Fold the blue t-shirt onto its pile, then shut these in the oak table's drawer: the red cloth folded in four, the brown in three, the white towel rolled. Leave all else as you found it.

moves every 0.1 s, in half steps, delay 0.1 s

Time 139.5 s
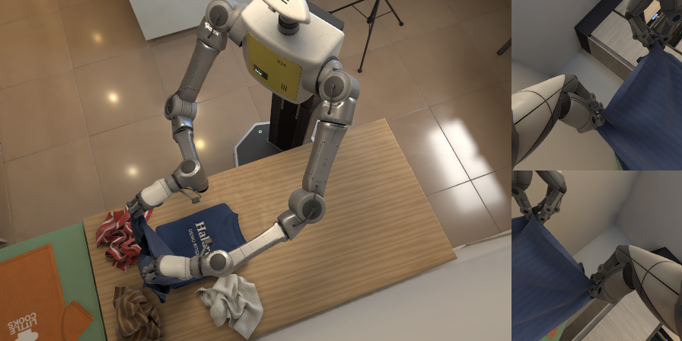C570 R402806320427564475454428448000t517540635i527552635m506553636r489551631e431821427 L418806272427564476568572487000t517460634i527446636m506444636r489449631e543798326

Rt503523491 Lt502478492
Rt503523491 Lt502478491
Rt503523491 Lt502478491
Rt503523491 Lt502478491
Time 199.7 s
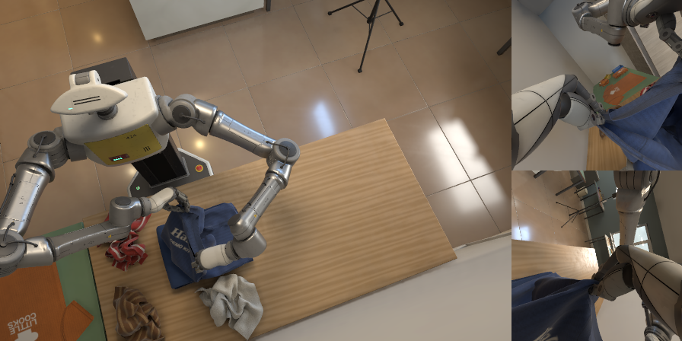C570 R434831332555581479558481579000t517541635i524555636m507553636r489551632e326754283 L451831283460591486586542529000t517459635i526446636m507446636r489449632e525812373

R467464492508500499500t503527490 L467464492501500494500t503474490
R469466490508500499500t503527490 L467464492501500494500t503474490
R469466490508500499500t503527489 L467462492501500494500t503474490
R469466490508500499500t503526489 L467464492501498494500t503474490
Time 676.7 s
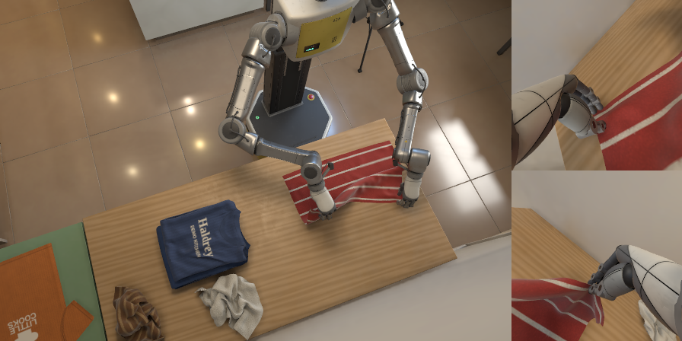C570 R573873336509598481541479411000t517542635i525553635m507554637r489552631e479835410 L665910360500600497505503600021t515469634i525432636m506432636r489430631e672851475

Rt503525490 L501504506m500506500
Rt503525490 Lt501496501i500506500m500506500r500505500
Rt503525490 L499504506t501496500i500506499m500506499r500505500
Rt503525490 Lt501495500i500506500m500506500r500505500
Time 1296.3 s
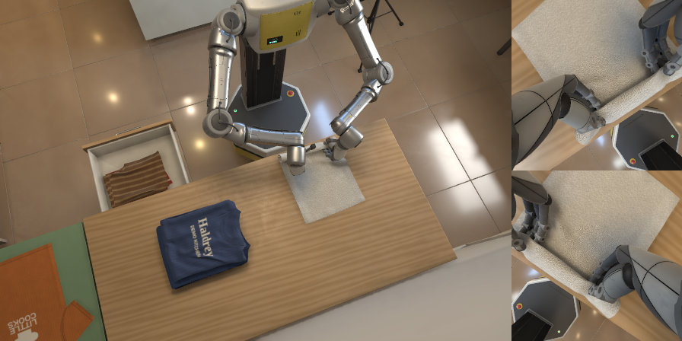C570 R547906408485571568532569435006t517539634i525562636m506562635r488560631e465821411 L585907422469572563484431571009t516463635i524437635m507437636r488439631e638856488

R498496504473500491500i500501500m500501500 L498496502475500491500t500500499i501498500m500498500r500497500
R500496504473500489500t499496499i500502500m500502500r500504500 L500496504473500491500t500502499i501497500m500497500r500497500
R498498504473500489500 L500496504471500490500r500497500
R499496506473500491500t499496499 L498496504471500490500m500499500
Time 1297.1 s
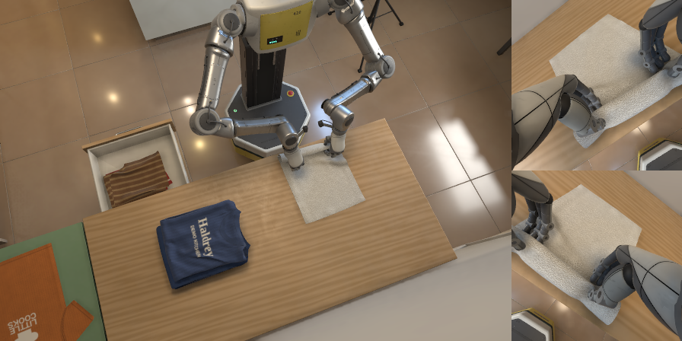C570 R547906407498594533540531414016t516534634i525566635m506566635r488566631e453824414 L586906421482594527477469592015t516465634i525433636m507434636r488433631e643862501

R500500504481500494500t499497501i500504500m500504500r500505500 L500498504481500494500t499507501
R500500502481500494500i500505500m500505500r500506500 L500498502481500494500t499505500i500498500
R500500504481500494500t499497500 L500500502481500494500t500501500
R500498504479500493500 L500500502479500491500t500499500
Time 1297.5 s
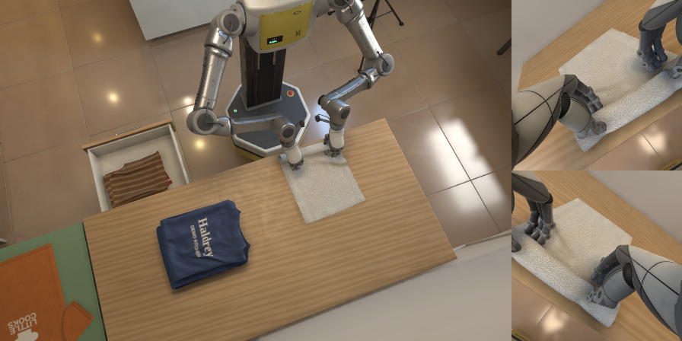C570 R547906407503598518541515410023t515531634i525570635m506570635r488571631e449828417 L586906421486598512476485596027t515472635i525429636m507428636r488429631e643865506

R498500504483500494500 L500500504483500494500t500498500
Rt500499500 Lt500498500
hold
L500500500
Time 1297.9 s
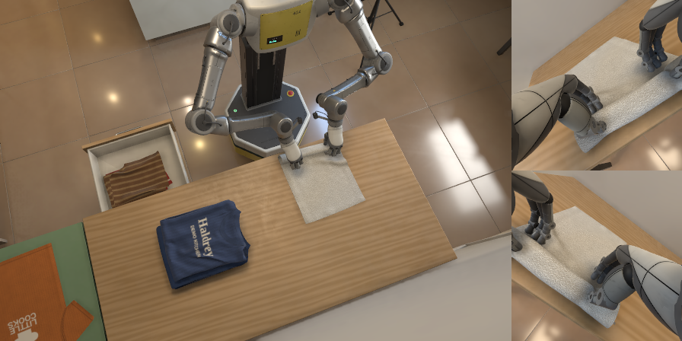C570 R547906407506599508541505409025t515530634i525571635m506571635r488572631e447833419 L586906420490599502475495597025t515470635i525429636m507428636r488428632e643867510

Rt500499501 Lt500499499
hold
hold
R500502500510500503500 L502502500510500503500
R502506496523500509500 L502504496523500507500t500501500
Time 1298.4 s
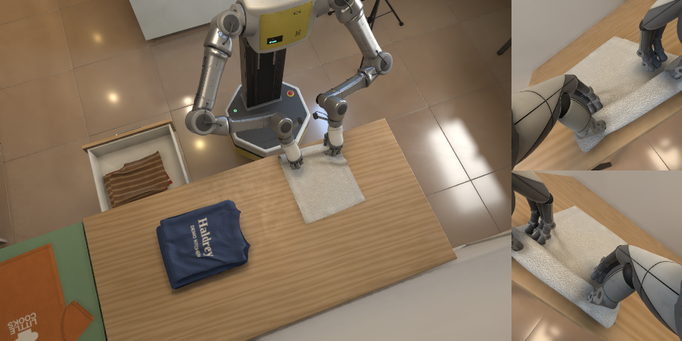C570 R547906407506599508541505409025t515530635i525571635m506571635r488572631e447833419 L586906420490599503475495597024t515469634i525429636m507428636r488428632e643867510

R503506494529500510500 L501506494529500510500e503476458
R500504496529500510500e524466481 L503504494529500510500
R500504496529500511500 L502502496529500510500t500501501
R500504498527500511500 L500502500527500509500
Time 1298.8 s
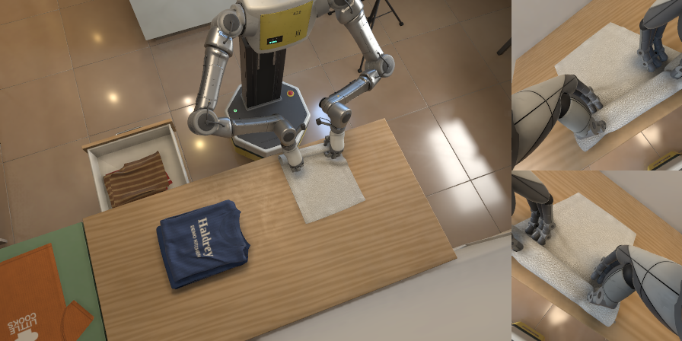C570 R548908406500596528540526412026t515529635i525571635m506571635r488572631e451827416 L586908420483596522476474594025t515470634i525429636m507428636r488428632e643863503

R500502504517500506500 L500502504517500506500
R497498512 L497500512
R494498515t500500499 L494500515
R494500517t500501499 L494500517
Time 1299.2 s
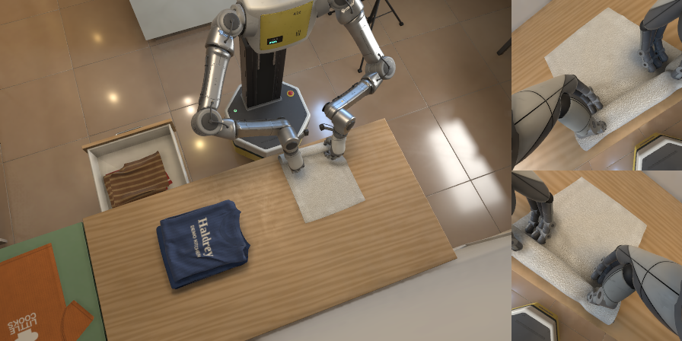C570 R547908407495591541539539417026t515529635i525571635m506571635r488572631e454823414 L586908421479591535478461589025t515471635i525429636m507429635r488429631e643861499

R496500516 L494500515
R496500514 L496500516
R496500514 L496500516
R494500515m500501500 L494500515m499499500
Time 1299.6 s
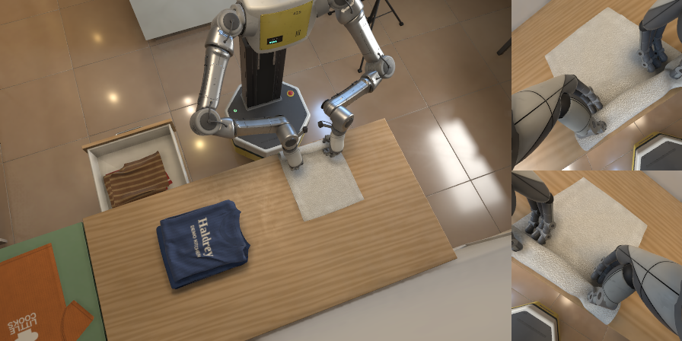C570 R546908410495591540539539416025t515530634i525571635m506571635r488572631e453824414 L585908424479592534478461590025t515471635i525429636m507429635r488429631e643862501

R494498515 L494500515
R494498515 L496500516
R496500516t500499501e500500500 L496500516
R496500516i500501500e500500500 L494500515i499499500m500498501r500499500
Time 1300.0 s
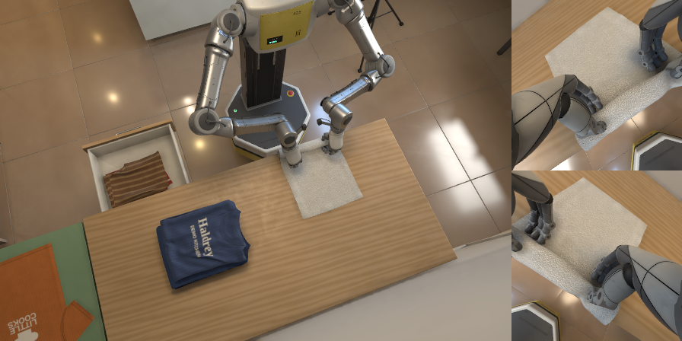C570 R545908413495591540539539416025t515530634i525571635m506572635r488572631e452824415 L584908427479592534478461590025t515471635i525429636m506429635r488429631e643863503

R497492512492500497500t500498501e494500501 L497494512492500499500
R497486508485500494500 L499486508484500496500m501498501
R497482506481500494500 L497480506481500494500
R499480506481500494500 L497480506481500494500i501500500m501500500
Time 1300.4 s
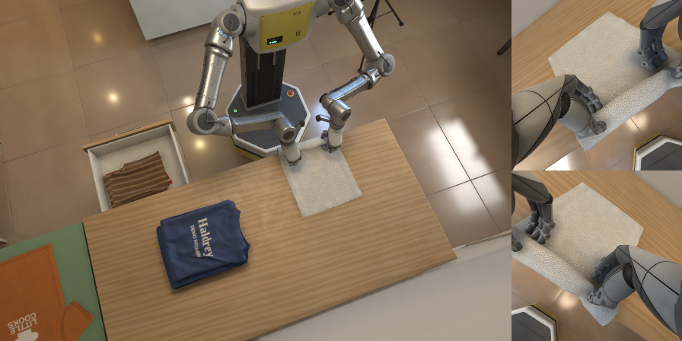C570 R545907415497594535539533414027t515529635i525572635m506572635r488572631e450825415 L583907429480594529477467592027t515471635i524428636m506427636r488428631e644864506

R499480506481500494500t500501499 L497482506481500494500
R497484508481500492500t500500499m500501500r500501500 L497484506481500492500t500501500
R494490513479500491500t499496500i500504500m500504500r500505500 L497488512479500491500t499504500i500496500m500497500r500496500
R494492519477500493500t499493500i500507500m500507500r500508500 L494492519477500491500t499507500i500493500m500493500r500492500
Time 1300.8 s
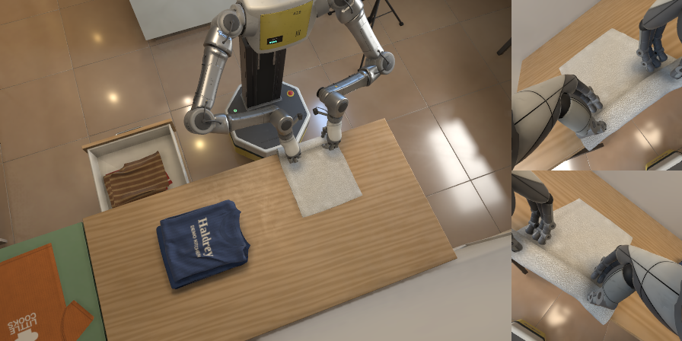C570 R544903416503598518541516410027t515529634i525572635m506573635r488573631e446829418 L583903429487598513476484596027t515471635i525428636m507427636r488427631e645866511

R493496525475500493500 L491494525475500491500
R493496527475500491500m500504500 L491496525475500493500i500496500
R493496525475500491500e492530517 L491496525477500493500e500514536
R493498523475500491500 L493498523477500491500t500499500i500501500m499502500r500502500e500512534
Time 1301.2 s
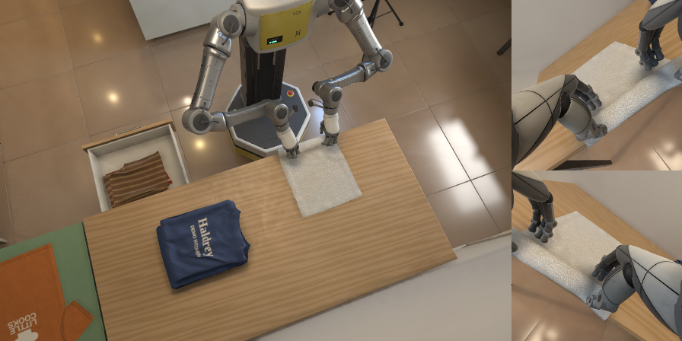C570 R543902419508600502541498409040t514523634i525579635m506579635r488580631e443835421 L581902432492600496475502597040t514477635i525421636m507420636r488420632e645869517

R494504519475500491500t499496500i500503500m500503500r500503500 L494504519475500491500t500503500i500498500m499498500r500498500e496516538
R494510515473500491500m500503500 L494510515473500491500t499504500i500497500m500497500r500497500e493518541
R496512514473500491500i500503500 L494512513471500490500e491518541
R496512514473500491500t500499500 L496512514471500490500
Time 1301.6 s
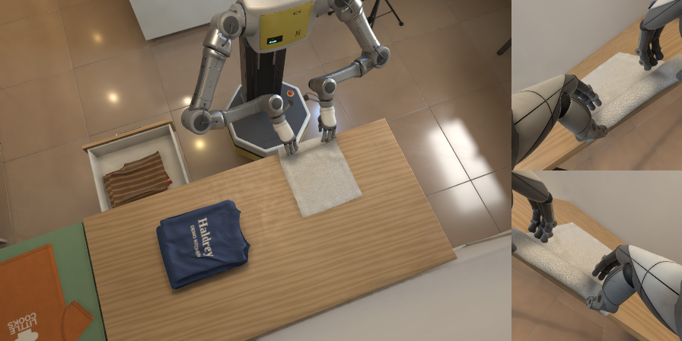C570 R542902422515597483540478411045t514520634i525581635m506582635r488582631e442842425 L580902436499597477476522595044t514479635i525419636m506419636r488419632e644873526

R496514514471500490500 L496514514473500491500
R496514514471500490500 L497514512473500491500
R496514514471500490500 L495514511471500490500
R495514511473500491500t500499500i500501500m500501500r500501500e506528519 L497514512471500490500t500499500e492508529
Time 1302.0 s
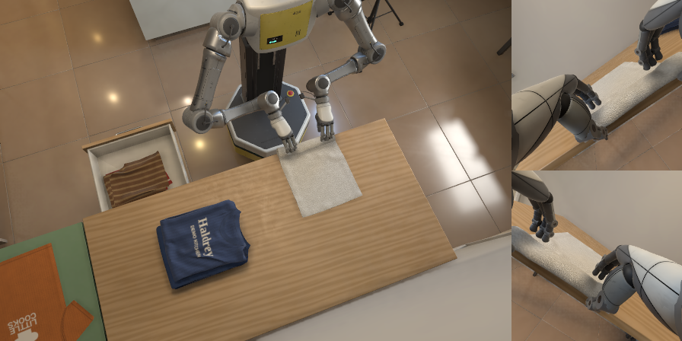C570 R542904424522590463538457418048t513519634i525583635m506583635r488583631e442851431 L580904437506590457478543588047t513481635i525418636m507417636r488417632e641876535

R497520508475498491500m500502500r500502500e508524515 L497518510473500491500t500501500i500498500m500498500r500498500e495506522
R500522504475500491500e510526515 L500524504475500491500
R500524504475500491500t500499500i500501500e514528518 L500524502477500493500
R500524504477500491500t500502500i500499500m500498500r500498500e514526518 L500524502477502493500t501497500i500502500m500503500r500502500
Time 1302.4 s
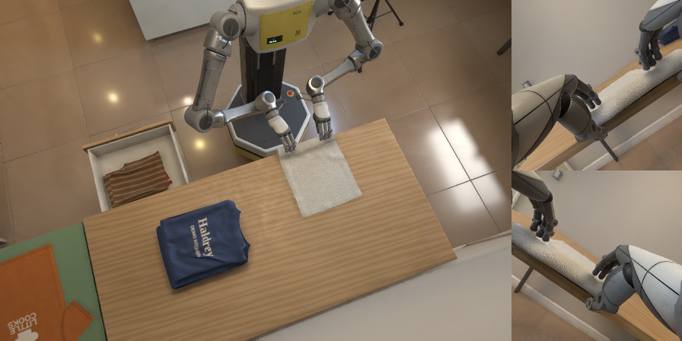C570 R541908425529577444533437430050t513518634i525584635m507584635r488585631e444859436 L580908438513577438483564575049t513482635i525416636m507416636r488415631e639879541

R500518502481500494500t501505500i500495500m500495500r500495500 L498518502481502494500t501494500i500506500m500506500r500505500
R500510500486500496500m500495500 L500512500486500496500m500506500
R500508498490500497500t501504500i500495500m500495500r500495500 L502510498490500497500t500496499i500502499m500502499r500506500
R500508498490500497500t500504500m500499500r500494500 L500510498490500497500t501491498i499505499m500504499r500508500
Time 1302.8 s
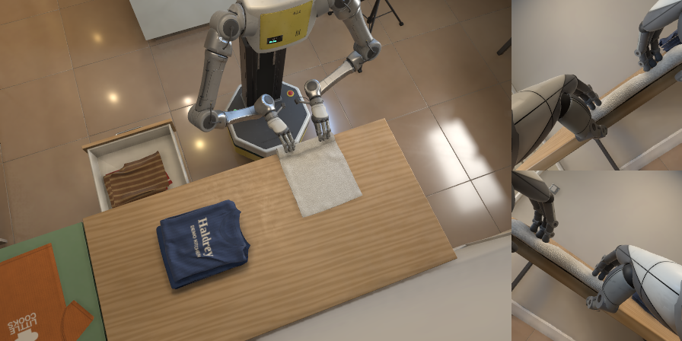C570 R541911424532568434530427439042t514522634i525580635m506580635r488581631e446862438 L580911438516568429486573567040t514477635i525420636m507420636r488419632e638879541

R500508498488500497500t500499500i500499500m500499500r500499500 L500508498488500497500t500500499i500502500m500502500r500502500
R500508498490500497500t500502500i500498500m500499500r500499500 L500508498490500497500m500502500
R500506500494500497500t500499500i500499500r500501500 L500506500494500497500t499504501r500497499
R500502500t500501500
